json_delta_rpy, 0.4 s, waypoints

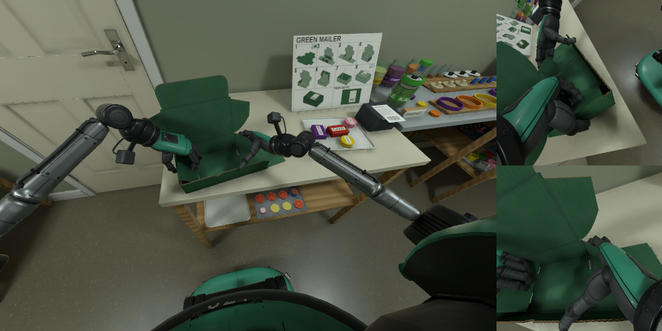R 514 -63 55, -2 83 -56, 98 -9 -16, 96, tips 16 -36 107, 21 128 107, 4 130 108, -12 131 104, -31 125 83. L 477 111 52, 0 9 -100, -13 99 9, 41, tips 15 -18 125, 21 -73 126, 4 -75 126, -12 -76 122, -27 -78 109. Base. Head -11 45. Camera 135 -17 477, 59 -13 -79, -19 -98 2

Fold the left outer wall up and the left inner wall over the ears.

{"right": {"position": {"x": 3.7, "y": 0.7, "z": -4.3}, "rotation": {"roll": -0.4, "pitch": -1.1, "yaw": 0.2}, "thumb": {"thumb_x": -0.6, "thumb_y": 13.1, "thumb_z": 8.2}, "index": {"index_x": -0.2, "index_y": -6.6, "index_z": 3.8}, "middle": {"middle_x": 0.0, "middle_y": -4.6, "middle_z": 1.6}, "ring": {"ring_x": 0.0, "ring_y": -6.0, "ring_z": 5.0}, "little": {"little_x": 2.0, "little_y": -5.0, "little_z": 5.9}}, "left": {"position": {"x": 0.5, "y": 1.8, "z": -2.8}, "rotation": {"roll": 1.4, "pitch": 0.7, "yaw": 0.1}, "grip": 0.37, "thumb": {"thumb_x": 0.0, "thumb_y": 0.1, "thumb_z": 0.0}, "index": {"index_x": -0.9, "index_y": 3.1, "index_z": 0.0}, "middle": {"middle_x": 0.1, "middle_y": 8.3, "middle_z": -1.2}, "little": {"little_x": -0.1, "little_y": -0.1, "little_z": 0.0}}, "base": {"forward": 0.1, "left": 0.0, "turn_left": 0.0}}
